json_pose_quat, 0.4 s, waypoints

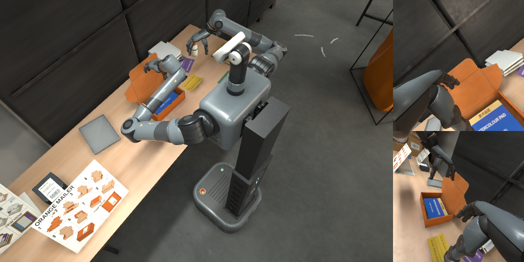R 498 -273 1163, -10 19 -98, 73 68 6, 80, tips 17 0 125, 28 96 125, 6 97 125, -17 95 121. L 546 1 1177, 18 0 -98, -98 -3 -18, 96, tips 17 11 122, 29 -103 125, 6 -105 125, -18 -105 121. Base. Camera -306 580 2237, 37 -36 -86, -74 -67 -4
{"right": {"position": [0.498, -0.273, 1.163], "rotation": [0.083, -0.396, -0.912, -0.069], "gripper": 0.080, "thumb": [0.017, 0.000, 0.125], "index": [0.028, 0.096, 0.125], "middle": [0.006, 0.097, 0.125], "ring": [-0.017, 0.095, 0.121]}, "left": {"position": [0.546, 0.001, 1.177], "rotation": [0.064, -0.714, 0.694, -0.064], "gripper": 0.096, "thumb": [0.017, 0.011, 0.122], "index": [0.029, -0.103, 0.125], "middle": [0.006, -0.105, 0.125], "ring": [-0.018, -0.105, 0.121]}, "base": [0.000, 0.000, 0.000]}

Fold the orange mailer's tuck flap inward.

{"right": {"position": [0.530, -0.259, 1.153], "rotation": [0.152, -0.496, -0.845, -0.133], "gripper": 0.071, "thumb": [0.017, 0.002, 0.124], "index": [0.028, 0.091, 0.125], "middle": [0.006, 0.089, 0.125], "ring": [-0.016, 0.086, 0.121]}, "left": {"position": [0.551, 0.004, 1.228], "gripper": 0.088, "thumb": [0.017, 0.003, 0.124], "index": [0.028, -0.097, 0.124], "middle": [0.006, -0.099, 0.125], "ring": [-0.018, -0.099, 0.121]}}
